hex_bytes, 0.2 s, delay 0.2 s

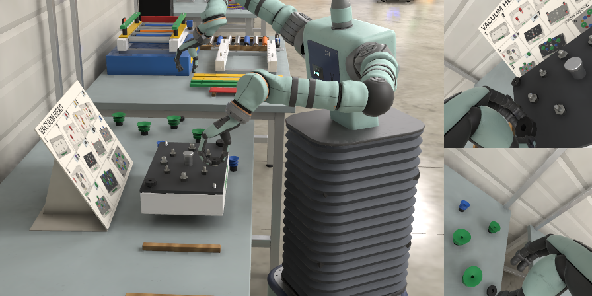R -119 532 2075, 0 100 0, -88 0 48, 38, tips 12 14 104, 20 64 106, 6 65 105. L -16 586 1411, 0 100 1, 96 0 29, 22, tips 13 -22 104, 20 -57 105, 5 -56 104. Base. Camera 750, 0 37 93, 100 0 0

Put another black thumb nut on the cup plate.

80080080080080080087A80080080080080080080080080079F7E77FA800800800EA0800800800800800800800800800800800800
